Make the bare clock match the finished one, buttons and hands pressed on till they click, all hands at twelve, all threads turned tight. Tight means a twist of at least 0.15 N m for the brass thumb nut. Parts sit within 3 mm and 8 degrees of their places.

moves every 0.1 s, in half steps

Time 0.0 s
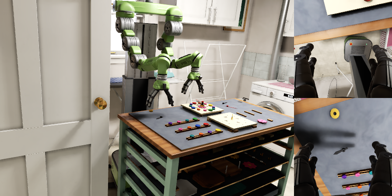C516 R526609605500600500594500533126t518426647i518574647m482574647r482426647e489556672 L591609694500600500406500467126t518574647i518426647m482426647r482574647e552565758

R499498502 L499498502t500499500i500501500m500501500r500499500
R499474502 L507482487t500494500i500506500m500506500r500494500
R497438501e502492494 L520456467t500488500i500512500m500512500r500488500e524466462
R497416501e507482486 L531432447t500488500i500512500m500512500r500488500e535438442
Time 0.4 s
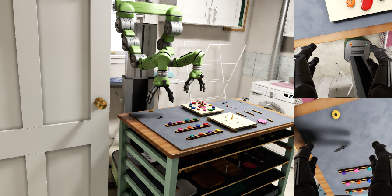C516 R526601605500600499594500533126t518426647i518574647m482574647r482426647e489556672 L594603689500600500406500467115t518565647i518435647m482435647r482565647e554563754

R497414501e508474482 L538418433t500491500i500511500m500511500r500489500e542424430
R499436502e507474487 L543412426t500494500i500511500m500511500r500489500
R497470501 L545412425t500495500i500511500m500511500r500489500
L542422430t500495500i500511500m500511500r500489500
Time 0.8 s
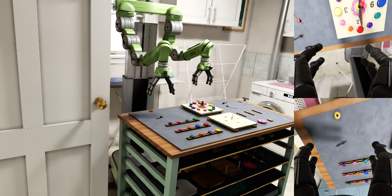C516 R526591605500600500594500533126t518426647i518574647m482574647r482426647e490552670 L603585674500600500406500467093t518557647i518448647m482448647r482552647e564547739

L534436440t500494500i500511500m500511500r500489500
L521458463t500493500i500511500m500511500r500489500
L509480486t500492500i500511500m500511500r500489500
Lt500491500i500512500m500512500r500488500
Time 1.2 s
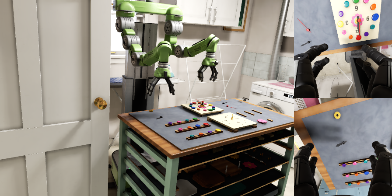C516 R526591605500600500594500533126t518426647i518574647m482574647r482426647e490552669 L608578667500600501406500467072t518548647i518460647m482460647r482540647e569539730

Lt500491500i500505500m500505500r500495500
Lt500491500i500505500m500505500r500495500
Lt500490500
R499498502 L497500501t500495499i500510498m500510498r500490498
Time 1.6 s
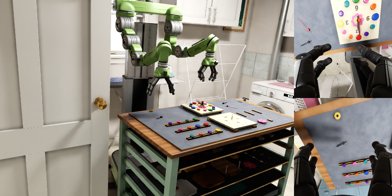C516 R526591605500600500594500533126t518426647i518574647m482574647r482426647e490552669 L608578667500600500406500467055t518537647i518466647m482466647r482534647e569540730

R499496504 L496500501t500480495i500531490m500531490r500469490
R496496505 Lt500497500i500499500m500499500r500501500
L497498503i500492502m500492502r500508502
hold
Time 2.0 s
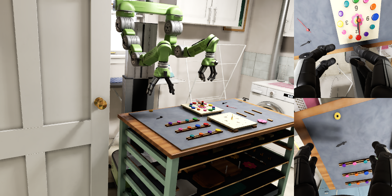C516 R526591605500600500594500533126t518426647i518574647m482574647r482426647e490552670 L607579667500600500406500467044t518531646i518472646m482472646r482528646e569540730

hold
B501500498
B504501487
L497498501 B508501471
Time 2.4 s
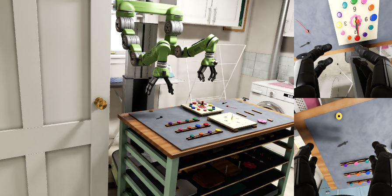C516 R523590604500600500595500531126t518426647i518574647m482574647r482426647e489552669 L606578664500600500405500469049t518533647i518467647m482467647r482533647e569540729

B512502457
B512502457
B509502469
hold
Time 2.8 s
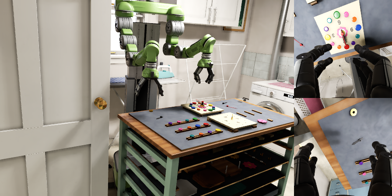C516 R508591597500600501598500521126t518426647i518574647m482574647r482426647e481552667 L597579648500600501402500479049t518533647i518467647m482467647r482533647e567540717

B501500497
B500500498
R500492511 B501500496
B502500494
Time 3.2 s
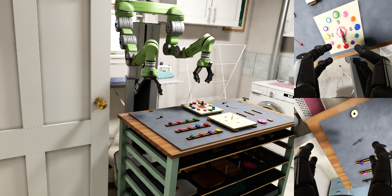C516 R507590599500600500598500520126t518426647i518574647m482574647r482426647e480552667 L596578649500600500402500480049t518533647i518467647m482467647r482533647e567540716

B502500492
B503501490
B504501489
B504501487
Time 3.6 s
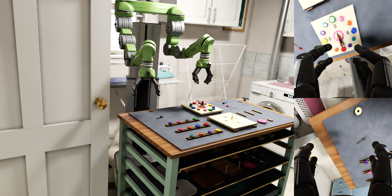C516 R503591596500600500598500517126t518426647i518574647m482574647r482426647e479552666 L593579643500600500402500483049t518533647i518467647m482467647r482533647e566540713

B504501486
B504501485
B504500484
B504500483
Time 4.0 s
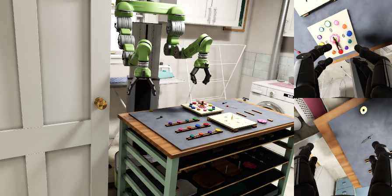C516 R497590595500600500599500513126t518426647i518574647m482574647r482426647e475552666 L589578639500600500401500487049t518533647i518467647m482467647r482533647e565540709

B505501483
B506501482
B506501482
B505501481
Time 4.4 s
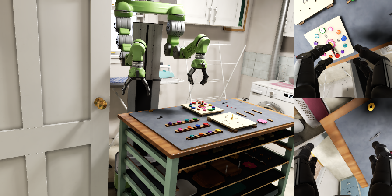C516 R489591593500600500600500508126t518426647i518574647m482574647r482426647e471552665 L583579632500600500400500492049t518533647i518467647m482467647r482533647e563540703

B505501482
B505501482
B505501482
B505501482
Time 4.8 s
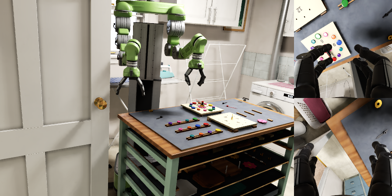C516 R481591592500600500600500503126t518426647i518574647m482574647r482426647e467552665 L577578626500600500400500498049t518533647i518467647m482467647r482533647e561540698

B505501484
B504501485
B504501486
B504500486
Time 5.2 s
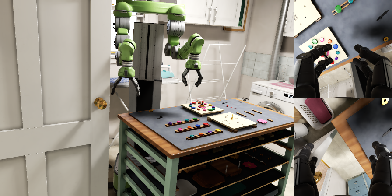C516 R475591591500600500600500498126t518426647i518574647m482574647r482426647e464552665 L572579621500600500400500502049t518533647i518467647m482467647r482533647e559540694

B504500488
B503501490
B502501491
B502500492
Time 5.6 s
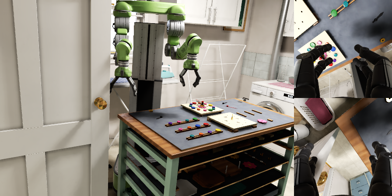C516 R470591591500600500600500495126t518426647i518574647m482574647r482426647e462552664 L569579617500600500400500505049t518533647i518467647m482467647r482533647e557540691

B501500494
B501500497
B501500498
hold
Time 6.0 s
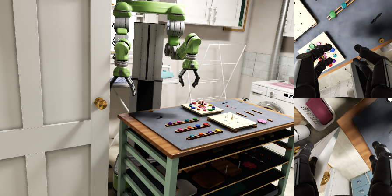C516 R469591591500600500600500494126t518426647i518574647m482574647r482426647e460552664 L567578617500600500400500506049t518533647i518467647m482467647r482533647e557540690

hold
B500500499
B500501498
B500501497
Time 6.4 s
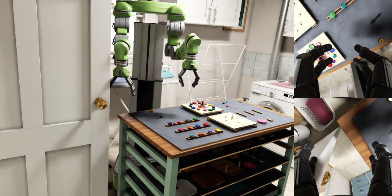C516 R468591591500600500600500494126t518426647i518574647m482574647r482426647e460552664 L567578616500600500400500506049t518533647i518467647m482467647r482533647e557540689

B501500497
B501500497
B501500496
B501500495
